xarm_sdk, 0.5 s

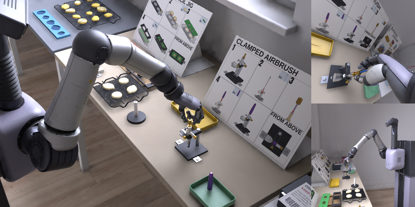R 516 -220 140, 0 0 -100, 63 -78 0, 16, tips 12 25 105, 20 53 105, 6 54 105, -8 34 55. Base. Camera -240 -892 972, 53 59 -61, 74 -68 -1
arm.set_servo_cartesian([516.4, -219.6, 140.0, 179.9, 0.2, 39.1])
arm.set_gripper_position(168)
arm.move_thumb(12.5, 24.7, 104.7)
arm.move_index(20.3, 52.9, 104.8)
arm.move_middle(5.6, 53.5, 105.1)
arm.move_ring(-8.2, 33.9, 54.8)
base.move(0.0, 0.0, 0.0)

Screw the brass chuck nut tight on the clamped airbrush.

arm.set_servo_cartesian([514.7, -218.2, 139.0, 180.2, -0.1, 100.6])
arm.set_gripper_position(169)
arm.move_thumb(12.8, 24.2, 104.5)
arm.move_index(20.3, 53.0, 104.8)
arm.move_middle(5.6, 54.0, 105.7)
arm.move_ring(-8.2, 33.8, 55.4)
base.move(0.0, 0.1, 0.0)
